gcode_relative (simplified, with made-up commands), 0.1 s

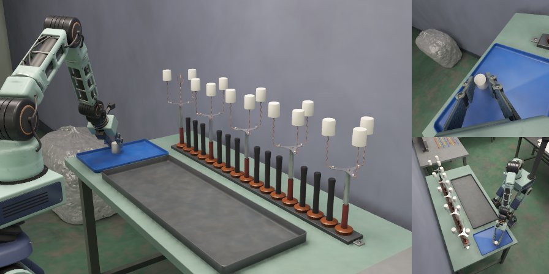R 627 392 45, 59 38 -71, 53 -85 -1, 32. Base. Camera -505 -1156 696, 70 64 -32, 67 -74 -2

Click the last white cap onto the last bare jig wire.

G91 G1 X-0.2 Y0.1 Z10.0 A0.0 B0.0 C0.0 S0.0
